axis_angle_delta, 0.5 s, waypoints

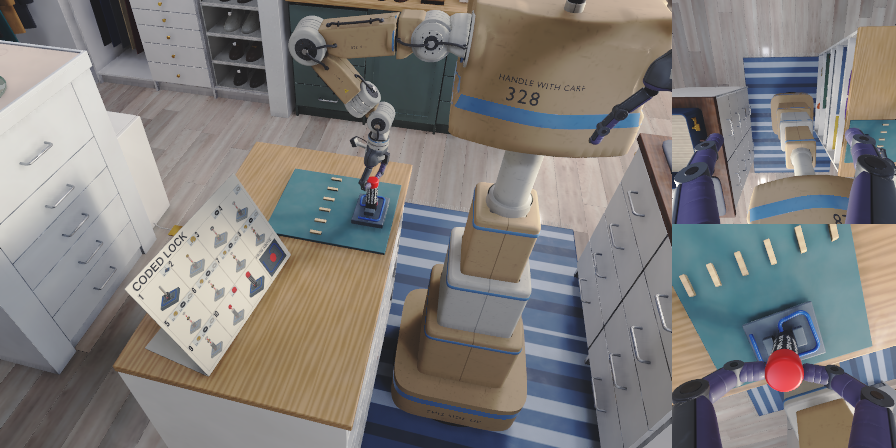R 13 -401 127, -1 -6 -100, -92 39 -2, 30, tips 0 -23 128, 0 23 129. L 396 83 616, 1 0 -100, 0 -100 0, 126, tips 0 75 146, 0 -74 147. Base. Camera 1119 -257 1062, -69 -16 -70, -22 98 -1

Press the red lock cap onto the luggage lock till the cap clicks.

right position: 0.1 0.1 0.3; gripper: 1.5; thumb: 0.0 1.1 -0.4; index: 0.0 -1.9 -0.8
left position: 0.0 -0.1 0.0
base: 0.0 0.0 0.0
